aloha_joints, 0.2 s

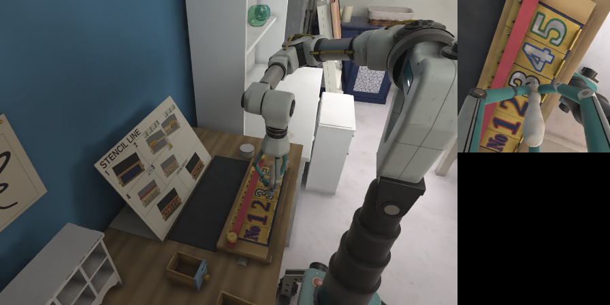R joints 75 34 -95 122 -109 85 89, 321 -39 69, 0 0 -100, -100 0 0, 16, tips 0 -13 199, 12 7 199, -13 8 199. Torso joints 410. Base. Camera 176 634 716, 32 -73 -60, -92 -39 -2
[1.305, 0.594, -1.655, 2.123, -1.898, 1.491, 1.551, 0.09, 0.000, -0.013, 0.199, 0.012, 0.007, 0.199, -0.013, 0.008, 0.199, 0.410, 0.000, 0.000, 0.000]

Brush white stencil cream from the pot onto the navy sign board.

[1.318, 0.516, -1.632, 2.038, -1.868, 1.506, 1.536, 0.01, 0.000, -0.004, 0.196, -0.011, 0.000, 0.191, 0.009, 0.000, 0.190, 0.410, 0.000, 0.000, 0.000]
